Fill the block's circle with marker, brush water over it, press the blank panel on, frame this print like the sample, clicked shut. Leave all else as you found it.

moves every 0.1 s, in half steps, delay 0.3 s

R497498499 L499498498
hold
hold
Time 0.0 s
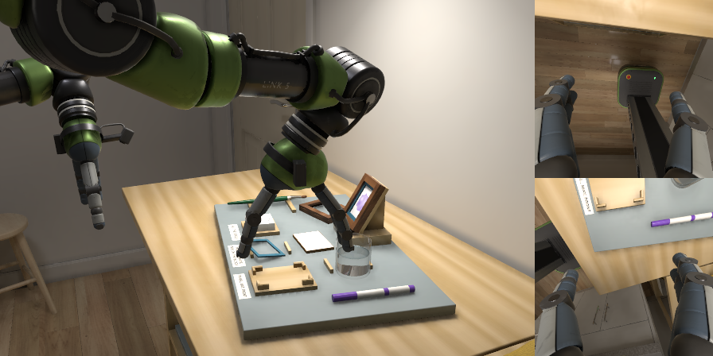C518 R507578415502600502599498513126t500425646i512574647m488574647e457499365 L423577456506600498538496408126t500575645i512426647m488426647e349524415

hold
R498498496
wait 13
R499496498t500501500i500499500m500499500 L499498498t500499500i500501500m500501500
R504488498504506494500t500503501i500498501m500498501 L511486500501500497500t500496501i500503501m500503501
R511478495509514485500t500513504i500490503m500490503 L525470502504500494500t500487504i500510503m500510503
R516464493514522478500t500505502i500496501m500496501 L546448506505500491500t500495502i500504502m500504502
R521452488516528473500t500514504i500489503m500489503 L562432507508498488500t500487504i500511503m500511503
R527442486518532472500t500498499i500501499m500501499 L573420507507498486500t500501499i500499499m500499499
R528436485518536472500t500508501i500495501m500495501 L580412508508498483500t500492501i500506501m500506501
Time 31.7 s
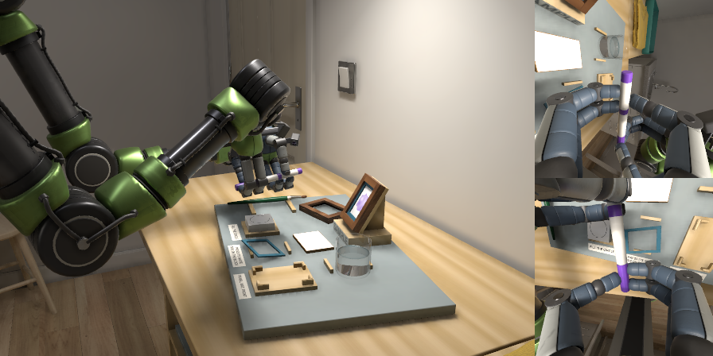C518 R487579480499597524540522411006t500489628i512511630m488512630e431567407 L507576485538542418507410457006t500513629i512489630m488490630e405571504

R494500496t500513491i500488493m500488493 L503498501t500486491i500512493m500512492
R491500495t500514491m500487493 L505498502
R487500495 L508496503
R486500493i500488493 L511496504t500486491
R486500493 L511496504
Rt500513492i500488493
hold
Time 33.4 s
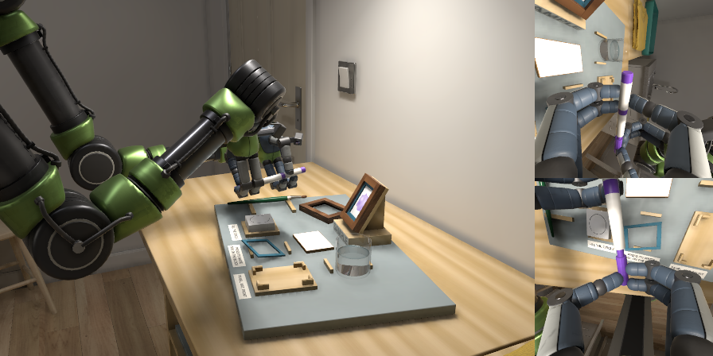C518 R486579479499597524540522411003t500491627i512511630m488511630e430568406 L509576486538542418507410457006t500512628i512489630m488489630e407571505

hold
hold
hold
Li500512493m500514491
hold
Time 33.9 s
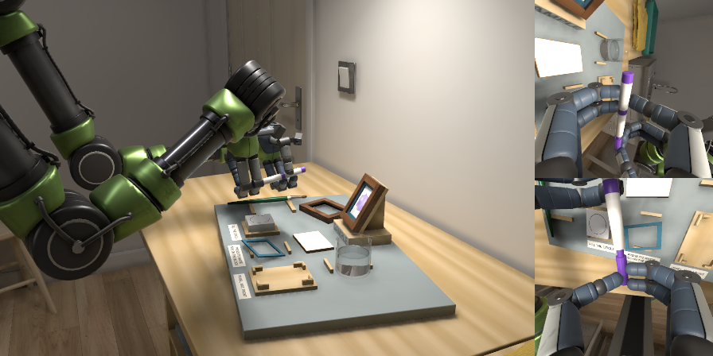C518 R486579479499597524539522411003t500490627i512511630m488511630e429568406 L509576486538542418507410457006t500512628i512489630m488489630e407571505

hold
Rt500510495i500488492m500487491 Lt500488493i500511494m500513492
Rt500509495m500488491 Lt500489494m500512492
Rt500508496i500489493 Li500510495
Lt500490495m500511493
Rt500507497i500490493m500489492
Li500509495
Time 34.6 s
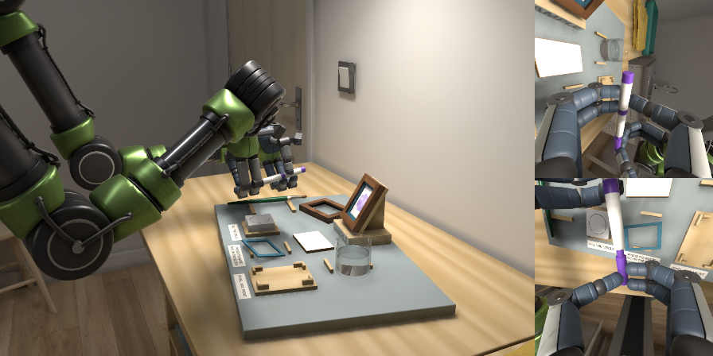C518 R486579479499597524539522411003t500490628i512510630m488511630e429568406 L509576486538542418507410457006t500512628i512489630m488489630e407571505

hold
hold
R480502489t500504499i500492495m500491493
R461504482t500502500i500493496m500492494
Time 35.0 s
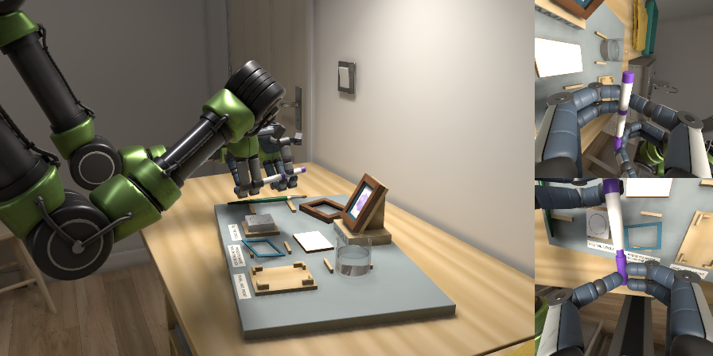C518 R486579479499597524539522411003t500490628i512510630m488511630e429568406 L509576486538542418507410457006t500512628i512489630m488489630e407571505

R448506477i500494496m500493495
R449504479t500503499i500494496m500499501
R464502483i500495497m500502503
Ri500495498m500502503
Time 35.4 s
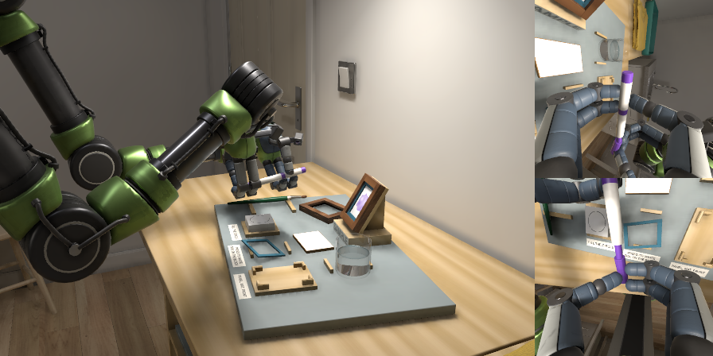C518 R483579478499597524539522411001t500490629i512510630m488506626e428569405 L509576486538542418507410457006t500512628i512489630m488489630e407571505

hold
hold
hold
hold
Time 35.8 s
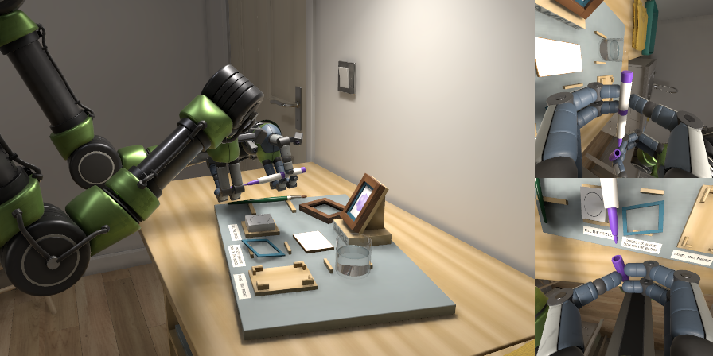C518 R477580475499597524540522411001t500489629i512509629m488505628e423571402 L509576486538542418507410457006t500512628i512489630m488489630e407571505

hold
R497498499
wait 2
R497496499495500509500 L496500500499500503500
R499494498493502519500 L493504499498498505500
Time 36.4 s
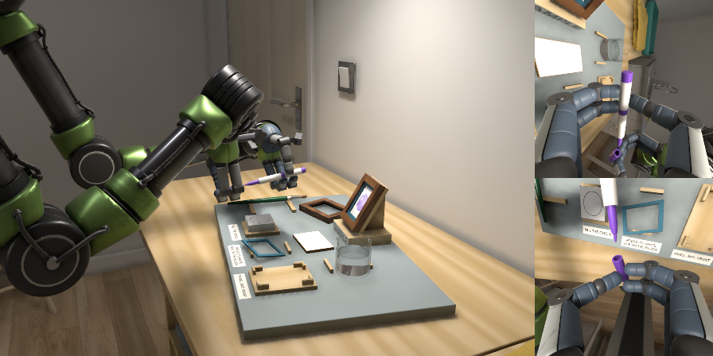C518 R477580475499597524540522411001t500489629i512509630m488505628e423571402 L509576486538542418507410457006t500512628i512489630m488489630e407571505

R500492500487504530500 L488508499495496509500
R500490500483504536500 L487510499495496509500
R500488500481504541500 L487512499494496511500
R500488500479504542500 L487510499496496511500
R500488500483504536500 L488510499495496509500
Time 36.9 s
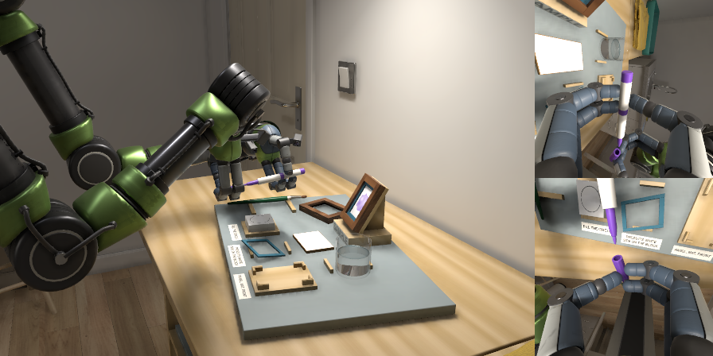C518 R477580475491597520537522410001t500489629i512509630m488505628e426570404 L509576486538542417509410458006t500512628i512489630m488489630e407571505

R499490498486504528500 L490506498496496506500
R499492498492502517500i500496499 L493504499
hold
Ri500496498
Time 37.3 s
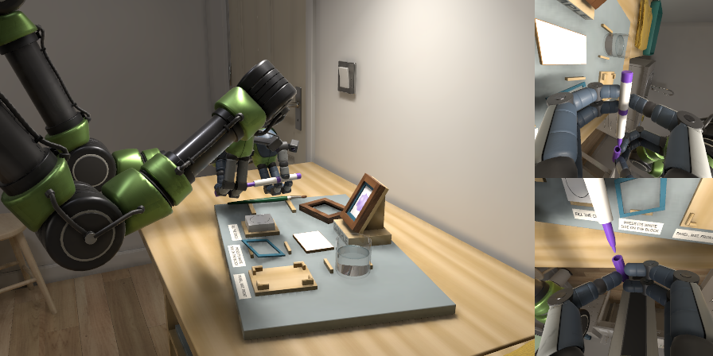C518 R476578475469595510530520407001t500489629i512509630m488505628e434565409 L507578486537542417516409461006t500512628i512489630m488489630e404572504

hold
hold
hold
hold
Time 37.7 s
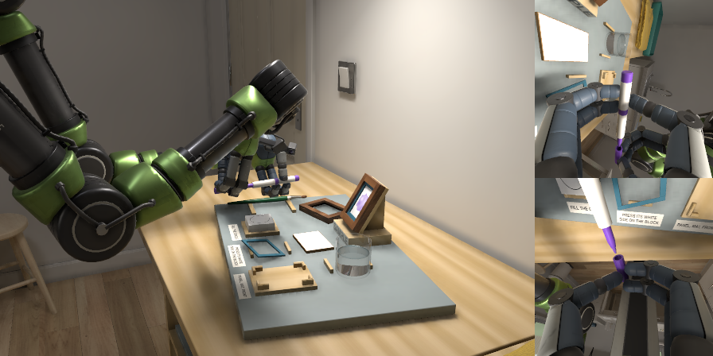C518 R476577475462592507528519406001t500490629i512510630m488505628e436563410 L506579486537541417517409462006t500512628i512489630m488489630e403572504

hold
L490498492501500502500
L481498487499502503500
L473498484
L468498483
L466498482
